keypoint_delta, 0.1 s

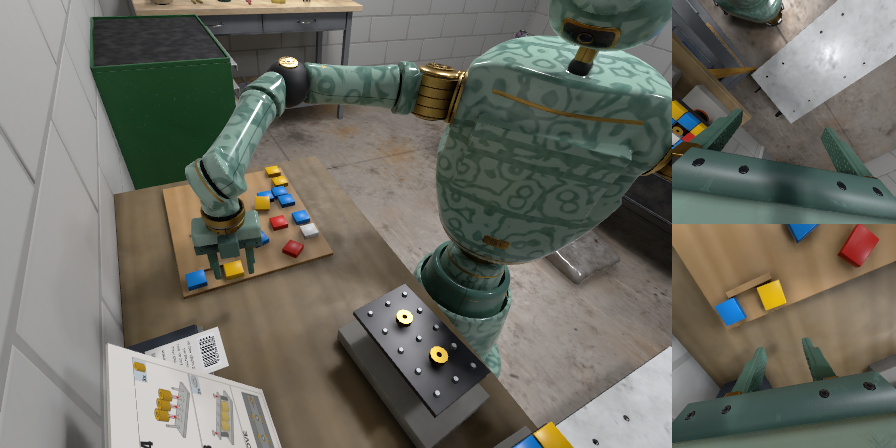R -155 530 448, 1 100 0, 96 -1 29, 50. L 612 368 142, 0 100 0, 92 0 -40, 110. Base. Camera 625, 5 67 74, 100 -7 0

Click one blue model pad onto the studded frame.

R454513517501498489495500505 L500500500 B500500500
